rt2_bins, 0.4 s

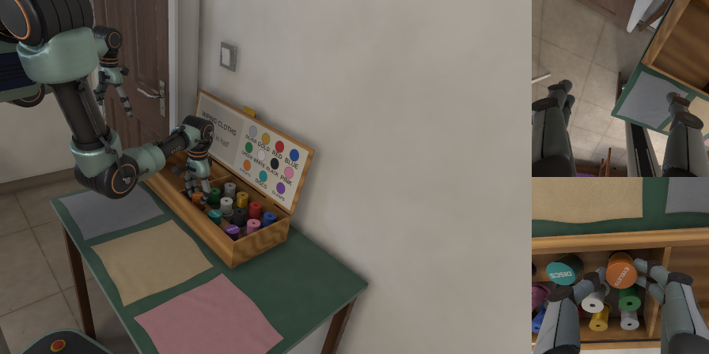R 478 -241 98, 5 -2 -100, 37 93 0, 34, tips 0 -26 145, 12 25 147, -12 26 147. L 558 189 258, 0 0 -100, 0 -100 0, 126, tips 0 75 145, 12 -74 147, -12 -74 147. Base. Camera -299 -774 736, 80 32 -50, 44 -89 13

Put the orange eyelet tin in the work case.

0 128 127 123 128 128 128 215 128 128 128 128 128 128 128 128 128 128 128 128 128 128 128 0 128 128 128 128 128 128 128 128 128 128 128 128
